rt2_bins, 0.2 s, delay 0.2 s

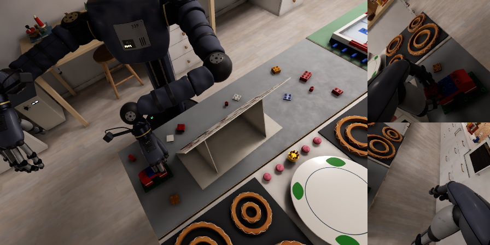R 610 -226 334, 0 0 -100, 97 25 0, 96, tips 15 -12 123, 21 106 124, 4 106 125, -13 107 122, -28 104 102. L 601 58 101, 1 0 -100, -89 -45 0, 26, tips 16 -25 124, 24 -67 125, 7 -66 125, -10 -42 56, -22 -42 51. Base. Camera 893 267 796, -55 -12 -83, 4 98 -17

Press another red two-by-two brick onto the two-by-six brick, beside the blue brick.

0 128 128 128 128 128 128 0 128 128 128 128 128 128 128 128 128 128 128 128 128 128 128 128 127 127 129 127 127 226 128 124 126 128 130 128 128 129 127 128 128 128 128 128 128 128 128 128
